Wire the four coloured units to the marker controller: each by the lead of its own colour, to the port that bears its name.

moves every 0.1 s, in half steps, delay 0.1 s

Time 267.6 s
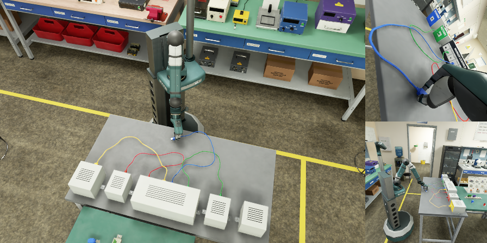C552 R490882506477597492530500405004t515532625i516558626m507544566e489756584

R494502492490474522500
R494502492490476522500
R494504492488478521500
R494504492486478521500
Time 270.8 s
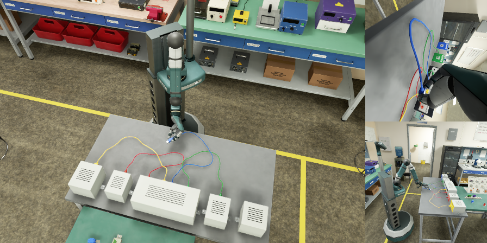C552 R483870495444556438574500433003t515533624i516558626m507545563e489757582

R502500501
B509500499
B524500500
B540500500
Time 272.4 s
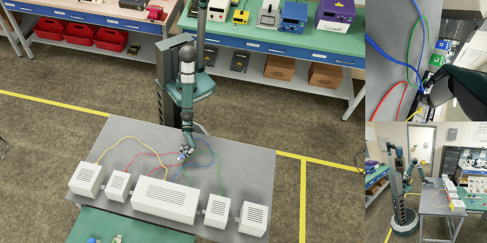C552 R501870467445556438574500433003t515533624i516558626m507545563e506757554

R524466479500494500500t504526490
R549432458500490500500
R560418451500488500500
R562420450500488500500
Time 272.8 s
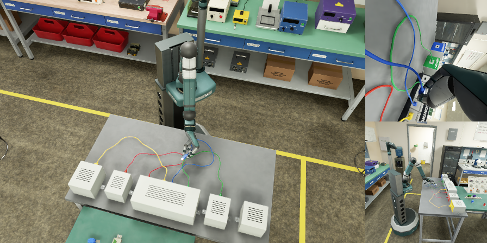C552 R507861461448556436578500437003t515533624i516558626m507545563e508755558

R562420450500488500500
R562420450500488500500
R562420450500490500500
R564422450498490499500
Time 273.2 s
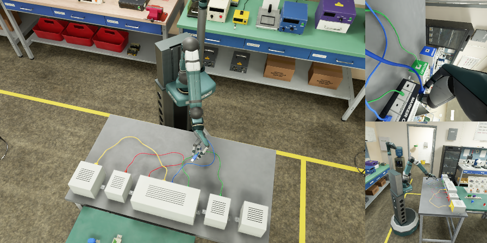C552 R520843449453556431583500444003t515533624i516558626m507545563e510752565

R564430450498490499500
R566440451500490500500
R567456454500490500500
R568474456498490499500
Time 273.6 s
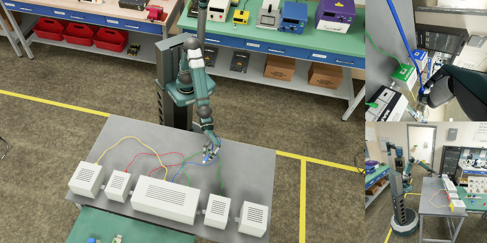C552 R534829438459556428587500450003t515533624i516558626m507545563e512753564

R572492457498490499500
R573510460500490500500
R575528463500490500500
R577544468498490499500
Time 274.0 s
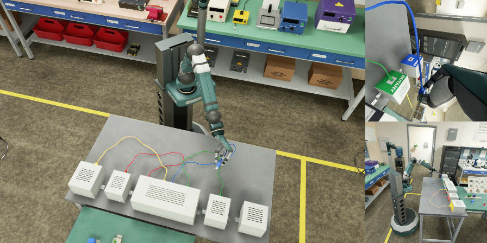C552 R549828429464556425590500457003t516533624i516558626m507545563e517757556

R578560470498490499500
R578572470498490499500
R580576471498490499500
R578574472498490499500
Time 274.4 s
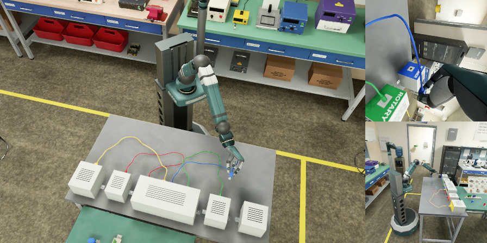C552 R566842422470556422593499464003t516533624i516558626m507545563e524765544

R575572473500492500500
R572568470500492500500
R568562469498492499500
R564558467498494499500
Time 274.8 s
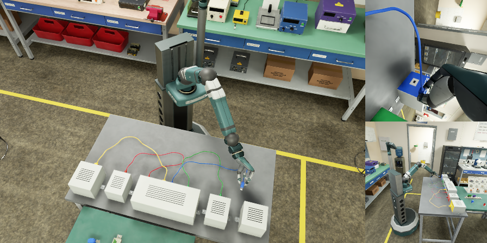C552 R581857415475556421595500470003t516533624i516558626m507545563e533778533

R559552465501496498500
R551546463501496498500
R544536460
R537528460498498499500
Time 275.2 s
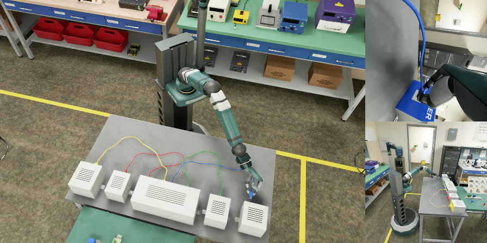C552 R593868407478556420596499473003t516533624i516558626m507545563e540793525

R523516476
hold
hold
R500498500
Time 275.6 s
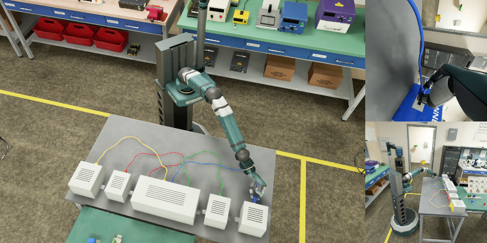C552 R597871403479556420596499474003t516533624i516558626m507545563e543803522

hold
R501500498
R500504489502500501500
R497508478506502502500
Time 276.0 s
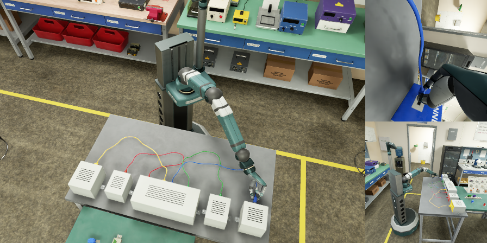C552 R597871402479556420596499474003t516533624i516558626m507545563e543803522

R498508482
hold
hold
hold
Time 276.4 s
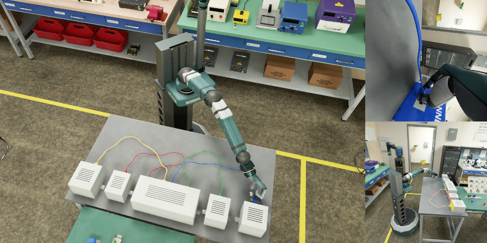C552 R597873400478558421596500473003t516533624i516558626m507545563e543808520

hold
R498500495
R496502488
R496502486500502500500
R498500487
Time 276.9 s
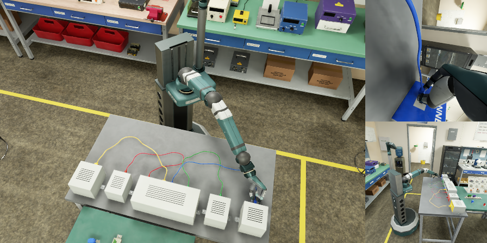C552 R596873398477557421596500472003t516533624i516558626m507545563e543809520

R498498493
R498500495
hold
hold
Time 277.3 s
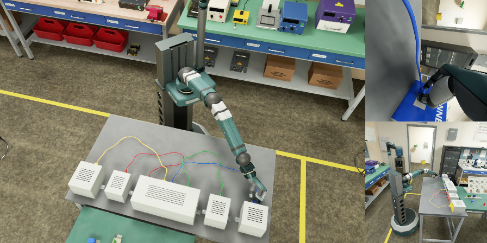C552 R596873397477558422596500472003t517533624i516558626m507545563e543811519

R498500499487494506500t503531486i506470484
R496500501473490510500t505539480i508462477
R496500501471490511500t505540479i509461476
R496500499474490514500t505540478
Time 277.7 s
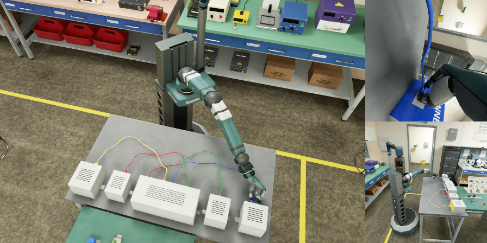C552 R596873397478547414597502476003t517534624i516557626m507545563e543809519

R496500492477490517500
R496500488483492517500
R495498490490496511500t502539479
R496498492
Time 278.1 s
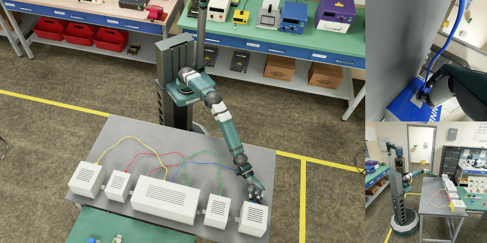C552 R596873397479532408598510482002t519535624i516558626m507545563e543810519

hold
hold
hold
R494496492497500501500
R491496490497500503500
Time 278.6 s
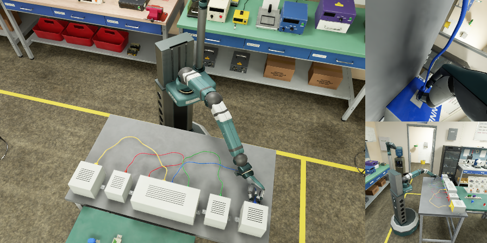C552 R596873397479531407598511482002t519535624i516558626m507545563e543810519

R490496486t500538480i509460475
R491496484
R490496486
hold
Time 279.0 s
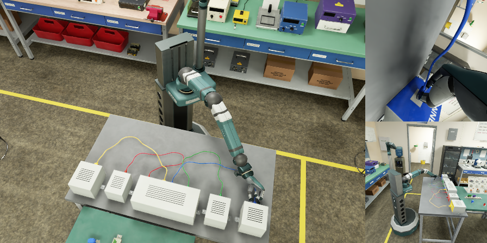C552 R595873396479531407598512482002t519535624i516558626m507545563e543810519

R492498487497500501500
hold
hold
R489496483t499538480
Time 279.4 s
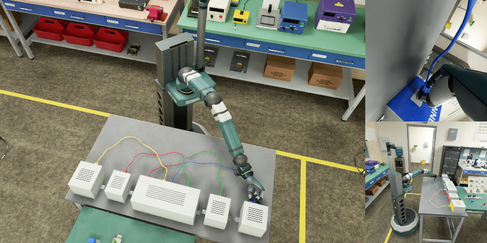C552 R595873396479530407598513482002t519535624i516558626m507545563e543810519

R486498480
R488498481497502501500t502539479
R490498486
hold
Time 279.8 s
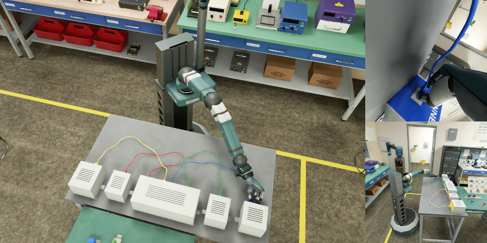C552 R595872395479530407597513482002t519535624i516559626m507545563e543811519

hold
R496500494500500500500
R500500500
R500500500
R498500499
R498500499498500499500
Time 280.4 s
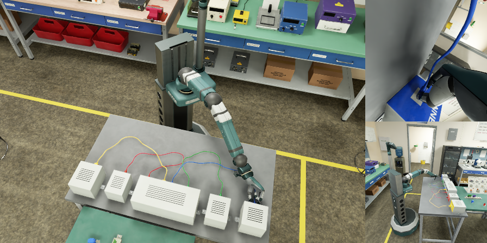C552 R595872395479530407598513482002t519535624i516558626m507545563e543811519

R500500500
hold
Rt501530486i507468484
Rt500511496i502488496
Rt500499500i500501500
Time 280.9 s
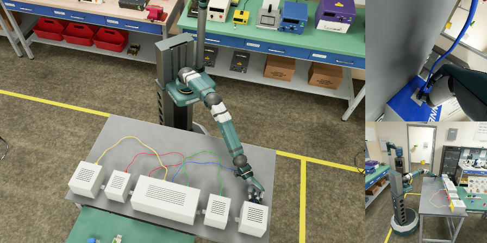C552 R595873395479529407598513482002t519534624i516558626m507545563e543811519

Rt500497500i500503500
R498500499t500496500i499505500
R496500499t498495500i499508499m500500502
Rt497496500i499505499m500499507
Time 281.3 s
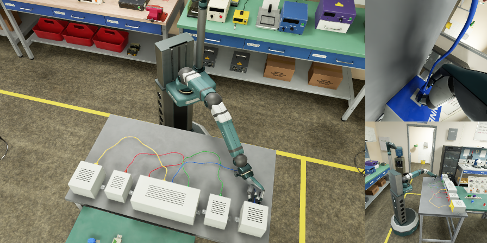C552 R595873395479529407598513482009t519530624i515563626m507545563e543811519

Rt497498500i500502500m500499505
Rt498500500
Rm499499504
R501498503
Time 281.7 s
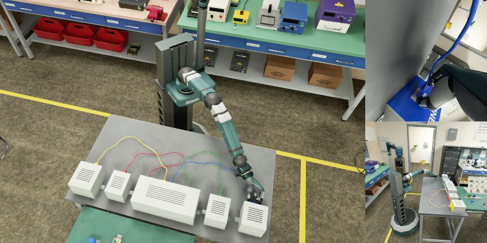C552 R595873395479529407598513482013t515527624i515566626m507543569e543811519

R503490510
R506480519500498500500m500500502
R508470526m500501502
R509464529502498501500
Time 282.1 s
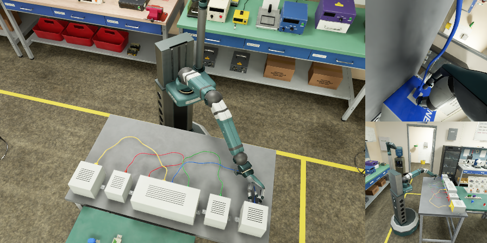C552 R596870398480529406598513483012t515527624i515566626m506542573e543807520

R510458531502496501500
R509456529
R504472518
hold
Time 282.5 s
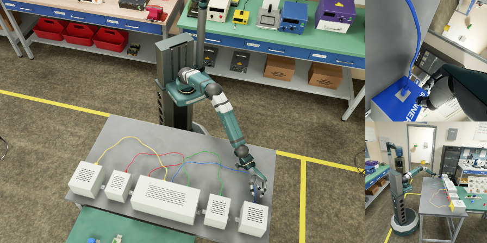C552 R598861404482530406598513485012t515527624i515566626m506543574e542797524

R501500498500500500500
hold
hold
hold
R504472514503500499500t500489500i500511499
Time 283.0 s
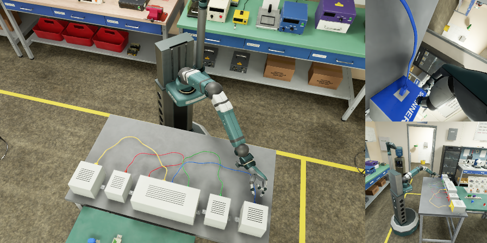C552 R598861404482530406598513485012t515527624i515566626m506543574e542796525

R506444530506500496500t500483500i500517499
R510440539513502492500i500514500
R510456537522504491500
R511464536527506488500
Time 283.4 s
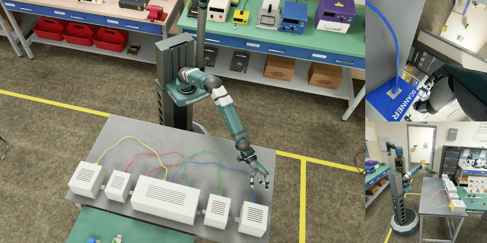C552 R599852410483535408598511486034t515513624i515581625m506543574e541788530

R510466537528508487500
R511468540530510487500
R512470538530510487500
R512472538530512487500
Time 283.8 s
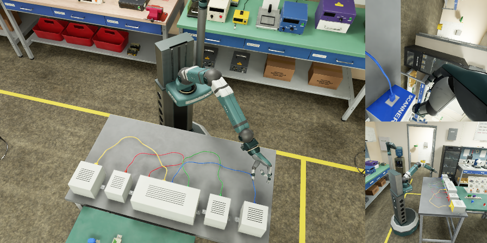C552 R601845418482555418598505482038t515510624i515583626m506543574e540780535

R511472536527512488500
R507482522517508493500
R502494507507502498500
R500502500
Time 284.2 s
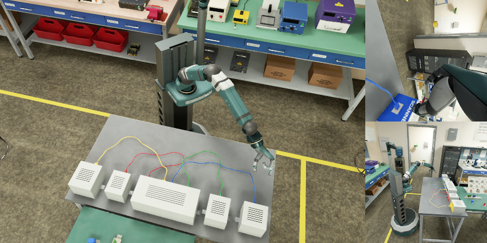C552 R603840426481570431597501475038t515510624i515583626m506543574e540776539

hold
hold
hold
R500500500
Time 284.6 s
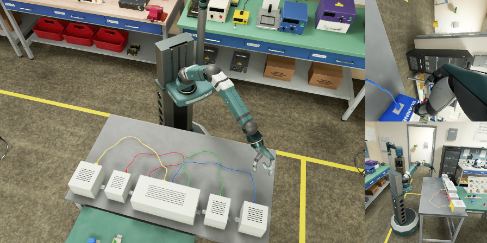C552 R603841426481571432597502475038t515510624i515583626m506543574e540776539

hold
hold
hold
hold
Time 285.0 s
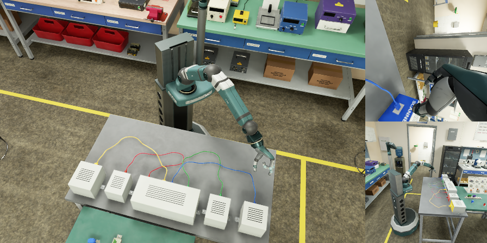C552 R603841426481570432597502475038t515510624i515583626m506543574e540776539

done
